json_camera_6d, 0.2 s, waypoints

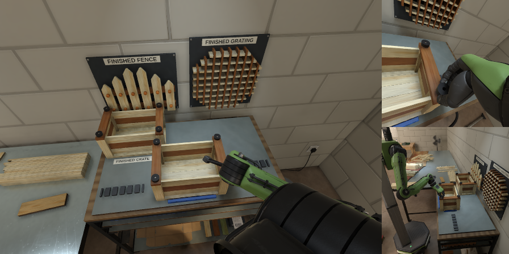R 143 165 711, -11 62 78, 55 -61 56, 24, tips 15 25 124, 24 64 125, 6 64 125, -10 43 56. Base. Head -35 47. Camera 1685, 0 -68 -73
{"arm": {"position": [0.143, 0.165, 0.711], "rotation": [-0.825, -0.491, 0.279, 0.554, -0.613, 0.563], "gripper": 0.024, "thumb": [0.015, 0.025, 0.124], "index": [0.024, 0.064, 0.125], "middle": [0.006, 0.064, 0.125], "ring": [-0.010, 0.043, 0.056]}, "base": [0.000, 0.000, 0.000], "head": [-0.614, 0.819]}

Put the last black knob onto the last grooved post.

{"arm": {"position": [0.143, 0.167, 0.713], "rotation": [-0.829, -0.487, 0.276, 0.549, -0.616, 0.565], "gripper": 0.009, "thumb": [0.016, 0.038, 0.121], "index": [0.023, 0.059, 0.124], "middle": [0.006, 0.056, 0.122], "ring": [-0.010, 0.042, 0.057]}, "base": [0.000, 0.000, 0.000], "head": [-0.613, 0.819]}
